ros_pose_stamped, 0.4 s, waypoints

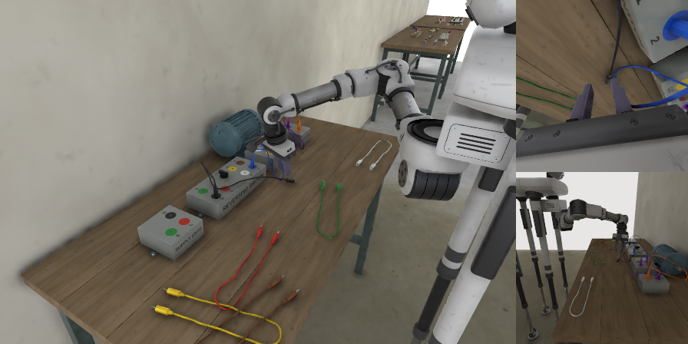R 654 -126 76, -11 -25 -96, 91 -41 0, 30. Base. Camera 232 741 646, 44 -73 -52, -86 -52 0
pose: {position: {x: 0.6536, y: -0.1263, z: 0.0761}, orientation: {x: 0.832, y: 0.537, z: -0.117, w: 0.075}}
gripper: {position: 0.0302}
base: {forward: 0.0000, left: 0.0000, turn_left: 0.000}

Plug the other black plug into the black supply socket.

pose: {position: {x: 0.6468, y: -0.1469, z: 0.0344}, orientation: {x: 0.802, y: 0.539, z: -0.212, w: 0.144}}
